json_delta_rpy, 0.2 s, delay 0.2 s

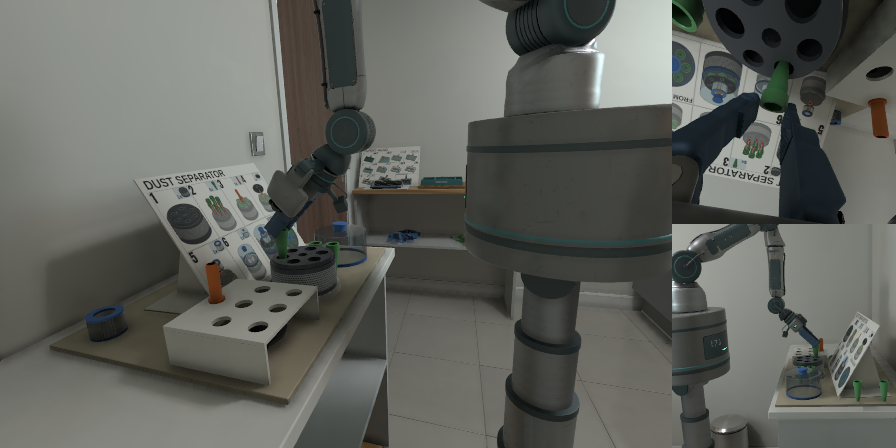R 445 352 1017, 66 24 -72, -33 94 0, 31. Base. Camera -80 773 1177, 63 -74 -23, -77 -64 -6

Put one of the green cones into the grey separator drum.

{"arm": {"position": {"x": -0.3, "y": -0.2, "z": -10.9}, "grip": 0.28}}
